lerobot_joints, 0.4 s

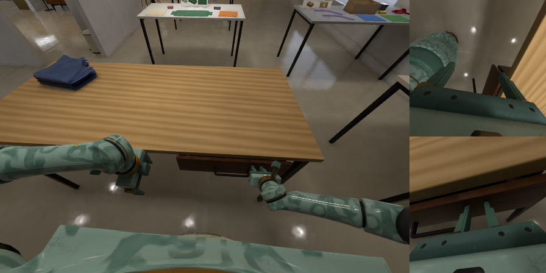R joints 40 45 -94 101 -4 -69 -57, 437 -212 782, 78 2 -63, 2 -100 -1, 30. L joints 55 63 -82 137 80 -99 17, 307 236 916, 14 -1 -99, 99 1 14, 100. Torso joints 392. Base. Camera 121 6 1421, 60 5 -80, 8 -100 0
{"right_j1.pos": 39.6, "right_j2.pos": 44.7, "right_j3.pos": -93.8, "right_j4.pos": 101.4, "right_j5.pos": -3.6, "right_j6.pos": -68.5, "right_j7.pos": -57.0, "right_grip.pos": 27, "left_j1.pos": 54.6, "left_j2.pos": 62.7, "left_j3.pos": -82.3, "left_j4.pos": 137.3, "left_j5.pos": 79.6, "left_j6.pos": -98.6, "left_j7.pos": 16.6, "left_grip.pos": 91, "t1.pos": 392.0, "forward.pos": 0.0, "left.pos": 0.0, "turn_left.pos": 0.0}

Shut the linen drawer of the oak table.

{"right_j1.pos": 40.4, "right_j2.pos": 44.1, "right_j3.pos": -93.6, "right_j4.pos": 100.0, "right_j5.pos": -3.3, "right_j6.pos": -67.4, "right_j7.pos": -57.5, "right_grip.pos": 27, "left_j1.pos": 54.6, "left_j2.pos": 62.7, "left_j3.pos": -82.3, "left_j4.pos": 137.2, "left_j5.pos": 79.6, "left_j6.pos": -98.5, "left_j7.pos": 16.5, "left_grip.pos": 91, "t1.pos": 392.0, "forward.pos": 0.0, "left.pos": -0.1, "turn_left.pos": 0.0}
